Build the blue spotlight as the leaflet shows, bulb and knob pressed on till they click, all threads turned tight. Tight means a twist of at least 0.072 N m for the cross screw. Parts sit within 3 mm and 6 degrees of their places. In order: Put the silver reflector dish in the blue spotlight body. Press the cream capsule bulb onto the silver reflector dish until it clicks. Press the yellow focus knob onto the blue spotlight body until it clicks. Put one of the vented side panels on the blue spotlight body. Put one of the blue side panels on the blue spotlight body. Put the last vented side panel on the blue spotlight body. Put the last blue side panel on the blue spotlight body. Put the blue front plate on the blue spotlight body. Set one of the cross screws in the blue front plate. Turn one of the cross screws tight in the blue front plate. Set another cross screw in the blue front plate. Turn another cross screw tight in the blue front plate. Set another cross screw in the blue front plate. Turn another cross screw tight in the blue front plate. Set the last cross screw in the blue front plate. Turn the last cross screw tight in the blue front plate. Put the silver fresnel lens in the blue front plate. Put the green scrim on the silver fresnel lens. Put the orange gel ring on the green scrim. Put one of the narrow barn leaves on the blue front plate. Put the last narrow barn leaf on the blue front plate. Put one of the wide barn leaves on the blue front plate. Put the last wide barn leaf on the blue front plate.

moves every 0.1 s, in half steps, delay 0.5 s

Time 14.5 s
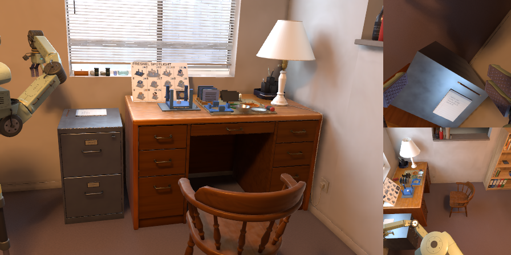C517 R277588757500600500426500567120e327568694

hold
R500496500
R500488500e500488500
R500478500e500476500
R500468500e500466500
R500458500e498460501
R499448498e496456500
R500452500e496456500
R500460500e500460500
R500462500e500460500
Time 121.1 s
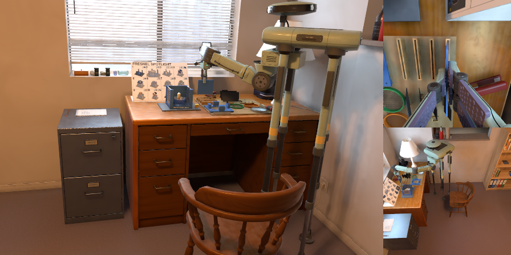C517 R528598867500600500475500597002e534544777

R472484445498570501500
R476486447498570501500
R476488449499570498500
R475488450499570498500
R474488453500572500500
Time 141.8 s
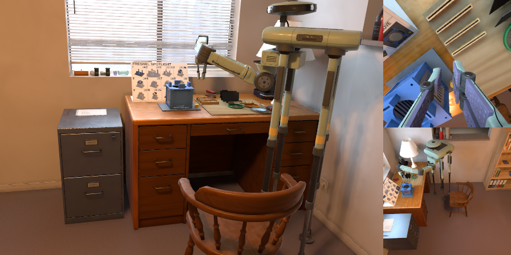C517 R523588836499600498596500471019e525539748

R579514518500428500500e507506532
R577514519502428499500e507510537
R582514519502426499500e512506541
R582514519500428500500e515504544
R585514522500430500500e519508551
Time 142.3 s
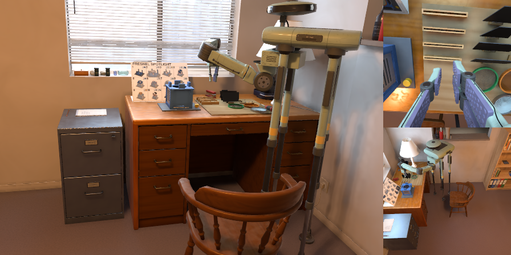C517 R542591841501600499595500532019e526538754

R592516523500428500500e525500554
R595520524500428500500e529506562
R599526524500432500500e532516567
R592544523500446500500e534518563
R577564519500460500500e532518553
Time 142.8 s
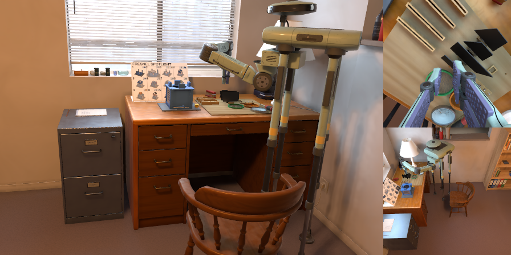C517 R566595847501600500548500588019e529539764

R551578512502474499500e517530538
R530586505502486499500
R512576501502494499500
R503554501
R500528500
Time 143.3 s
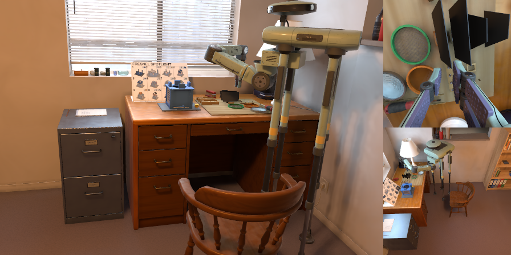C517 R592603853500600500487500599019e538542782

hold
hold
hold
hold
R500512500
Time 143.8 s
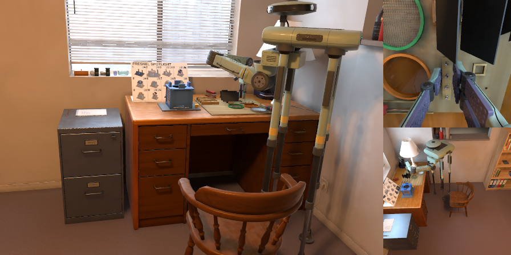C517 R600621855500600500474500597019e540550789

R500524500
R500526500
R499522498
R500514500
R500504500
hold
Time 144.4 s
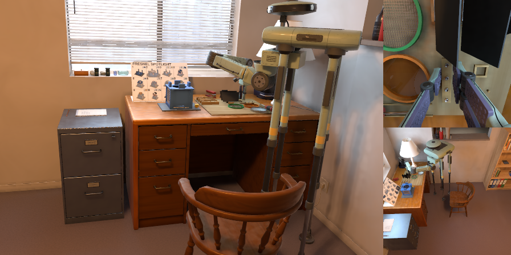C517 R600624855500600501474499597019e540551789

R500500500500500500481
R500500500
hold
hold
hold
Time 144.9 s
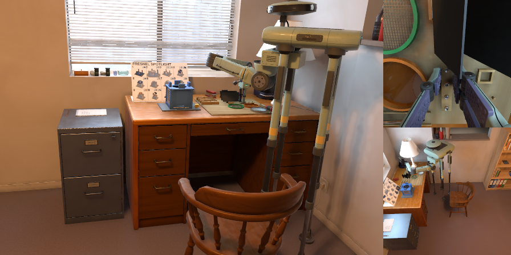C517 R600629855500600500474500597019e540553789

hold
hold
hold
R500486500
R500468500
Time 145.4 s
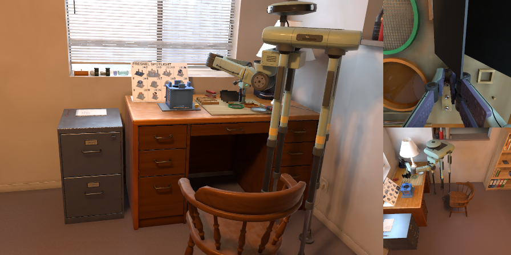C517 R600629855500600500474500597009e539553789

R500450500
R498438501
R493420499
R482408496498496501500
R460412491498490501500
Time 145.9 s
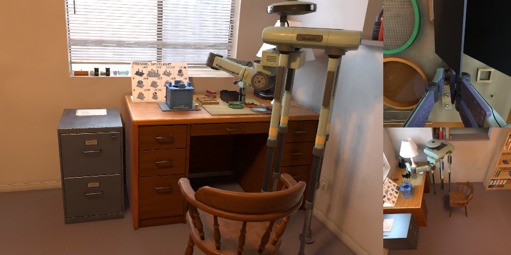C517 R600627855500600500474500597008e539552789

R435428486499486498500
R412452482499478498500e466488441
R400474479498472501500
R395486479498468501500
R393490478500464500500
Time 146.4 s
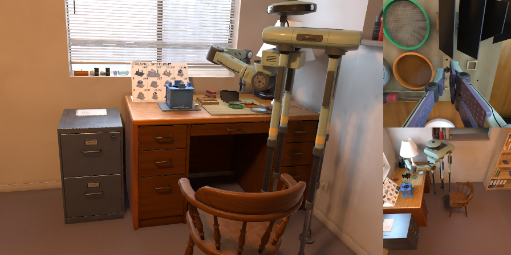C517 R597606854500600501472499596008e540543785

R392492477500464500500
R394492477498464501500
R394492477499466503500
R393490478501468502500
R393490478500468500500
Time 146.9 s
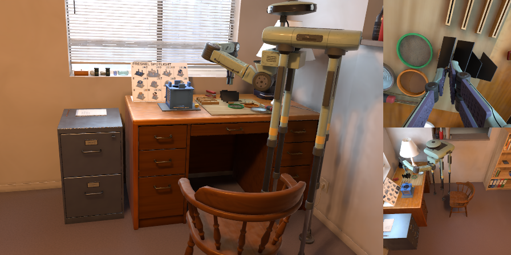C517 R572596849500600500450500586008e532538770

R394490477498468501500
R394492477499466503500e492506471
R394492477501466502500
R394490477500466500500
R400490479500466500500
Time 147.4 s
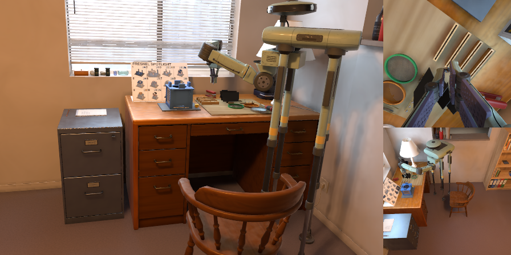C517 R542593843500600500424500565008e527537754

R412492482499466503500
R427496485499470503500
R448500490501476502500
R465506493501482502500
R482506496
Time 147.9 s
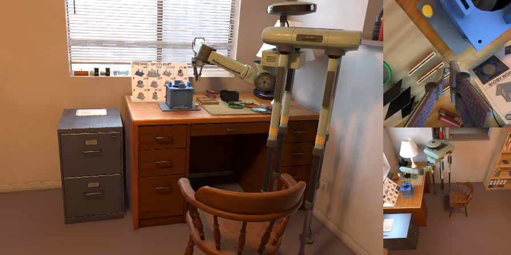C517 R513591836501600500407501538008e525538747

R496502500
hold
hold
R500502500
R500504500
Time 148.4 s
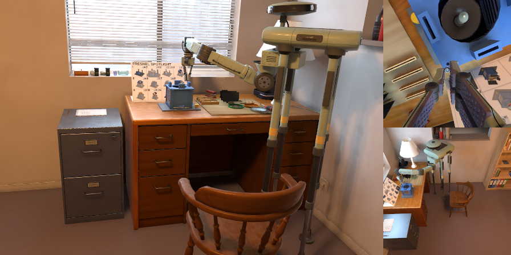C517 R497591833500600500401500516008e524539747

R502508499
R502512499
R502512499
R502510499
R500510500
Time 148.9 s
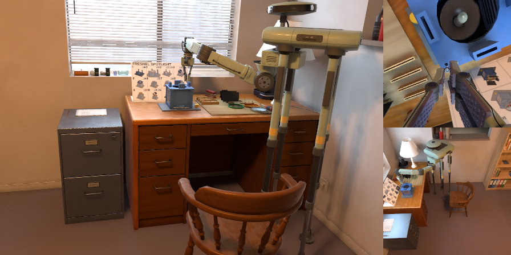C517 R497591833500600500401500516008e524539747

R499510498
R500510500
R500510500500498500500
R500510500
hold
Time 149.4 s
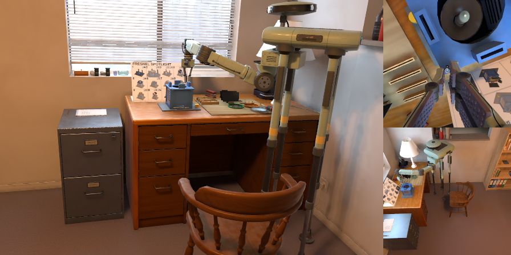C517 R498593833500600500401500516008e524540746

R500500500
hold
hold
hold
hold
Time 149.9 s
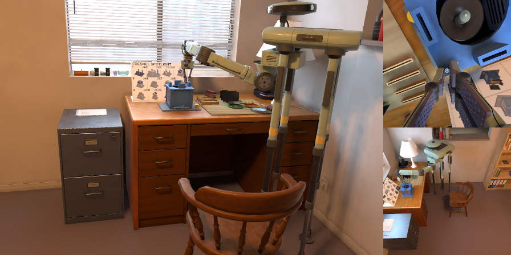C517 R497596832500600500401500515008e523541746

hold
R504500500500550500500
R506500499500598500500
R507500496500614500500
R506500495500614500500
R504500496499614498500
R504500496499616498500
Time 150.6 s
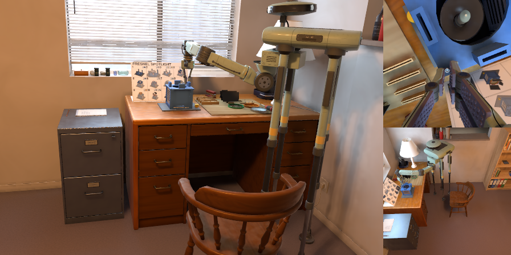C517 R497596832500600500401500515008e524541746

R504500494500614500500
R502500495500616500500
R502500495499614498500
R500500496499614498500
R499500494500618500500
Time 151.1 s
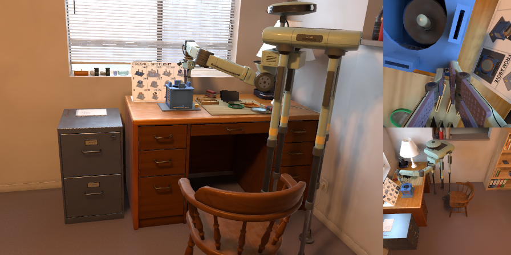C517 R499596832500600500461500592008e522545745

R498500496500614500500
R496500497499616498500
R497500499499616498500
R497500499500616500500
R496500502500616500500
